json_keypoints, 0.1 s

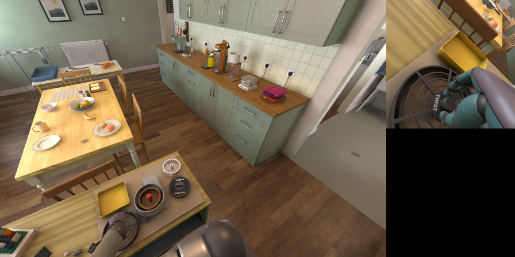R 441 317 838, 0 -1 -100, 99 16 0, 24, tips 15 25 124, 24 64 126, 6 65 125, -10 43 56, -22 42 51. Base. Camera 15 115 1766, 66 -38 -65, -49 -87 0
{"arm": {"points": [441.6, 317.6, 957.9, 419.6, 313.5, 837.9, 463.4, 320.5, 837.8], "thumb": [14.9, 25.3, 124.3], "index": [24.3, 64.1, 125.7], "middle": [5.6, 65.2, 125.1], "ring": [-10.3, 43.2, 55.7], "little": [-21.9, 42.0, 50.5]}, "base": [0.0, 0.0, 0.000]}

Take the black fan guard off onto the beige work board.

{"arm": {"points": [441.5, 317.1, 982.0, 406.2, 311.6, 862.1, 476.4, 320.9, 861.9], "thumb": [14.9, 10.3, 124.3], "index": [23.4, 83.1, 124.7], "middle": [5.6, 81.2, 125.1], "ring": [-10.3, 39.2, 59.7], "little": [-20.9, 39.0, 53.6]}, "base": [0.0, -0.1, 0.000]}
